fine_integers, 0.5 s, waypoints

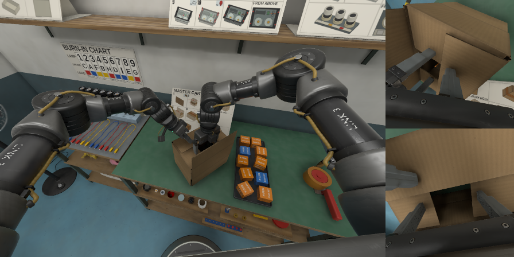R 535 -106 200, 0 0 -100, 50 -86 0, 110. L 563 -30 213, -12 -56 -82, 79 45 -43, 0. Base. Head -5 47. Camera 129 -7 759, 68 -6 -73, -9 -100 0
53467,-10630,20003,-30301,-8191,-78,10994,56283,-3011,21287,13131,25355,-8747,0,0,0,0,-873,8133

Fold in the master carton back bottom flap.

53880,-11606,26074,-30242,-8391,5,8394,56319,-2915,20771,13143,25422,-8693,0,1,0,0,-895,8141
